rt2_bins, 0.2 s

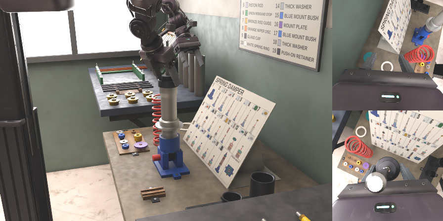R 432 -38 317, 33 32 -89, 70 -72 0, 68. L 545 315 301, 30 -51 -81, -86 -50 0, 66. Base. Camera 424 -1138 575, 0 95 -31, 100 -1 -3

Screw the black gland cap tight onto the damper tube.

0 128 128 128 128 128 72 126 128 128 128 128 128 128 102 128 128 128
